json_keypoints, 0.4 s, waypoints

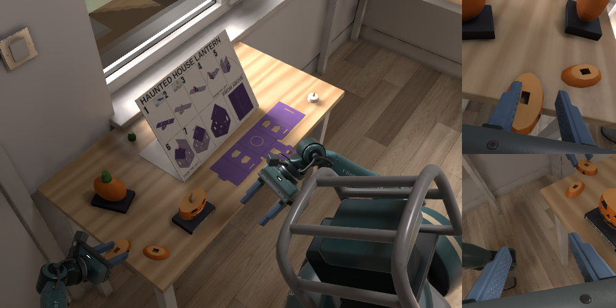R 403 -67 148, -1 82 -57, 100 1 -1, 70. L 561 267 35, 26 -78 -57, -95 -32 0, 42. Base. Camera -96 352 1139, 53 -37 -76, -56 -83 1
{"right": {"points": [403.6, -165.3, 216.4, 357.8, -67.2, 147.9, 447.6, -66.7, 147.4]}, "left": {"points": [529.5, 360.7, 103.3, 531.8, 257.4, 34.9, 590.3, 277.0, 35.1]}, "base": [0.0, 0.0, 0.000]}

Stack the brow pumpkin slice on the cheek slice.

{"right": {"points": [403.9, -165.1, 216.2, 358.0, -67.1, 147.7, 447.8, -66.6, 147.2]}, "left": {"points": [541.7, 370.7, 101.9, 533.0, 263.7, 33.6, 613.1, 290.4, 33.8]}, "base": [0.3, 0.0, 0.000]}
